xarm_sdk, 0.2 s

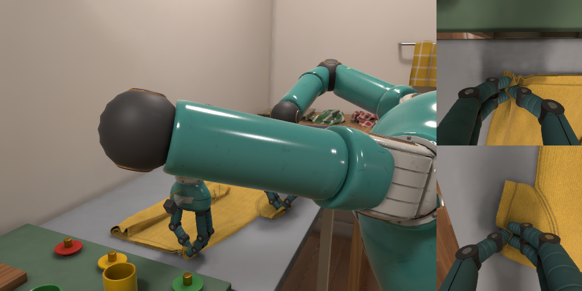R 382 -105 18, 0 0 -100, 100 7 0, 0, tips 0 -7 146, 12 5 147, -12 5 147. L 453 199 18, 1 2 -100, 100 6 1, 0, tips 0 7 145, 12 -5 147, -12 -5 147. Base. Camera 18 758 425, 53 -81 -26, -84 -55 -1
right.set_servo_cartesian([382.4, -105.4, 18.4, -179.8, -0.2, 94.3])
right.set_gripper_position(0)
right.move_thumb(0.0, -7.1, 146.2)
right.move_index(11.5, 5.3, 146.8)
right.move_middle(-11.5, 4.6, 146.6)
left.set_servo_cartesian([452.7, 198.8, 17.9, 179.6, -0.9, 93.3])
left.set_gripper_position(0)
left.move_thumb(0.0, 6.9, 145.1)
left.move_index(11.5, -5.1, 146.7)
left.move_middle(-11.5, -5.1, 146.5)
base.move(0.0, 0.0, 0.0)

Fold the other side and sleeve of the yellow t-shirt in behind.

right.set_servo_cartesian([384.4, -105.1, 21.4, -179.7, -0.2, 94.3])
right.move_thumb(0.0, 23.9, 126.1)
right.move_index(11.5, -17.8, 133.3)
right.move_middle(-11.5, -17.6, 133.5)
left.set_servo_cartesian([452.5, 199.8, 17.9, 180.1, -0.9, 93.3])
left.set_gripper_position(1)
left.move_thumb(0.0, -21.5, 126.7)
left.move_index(11.5, 17.9, 133.9)
left.move_middle(-11.5, 17.4, 134.0)
base.move(-0.1, -0.1, 0.0)
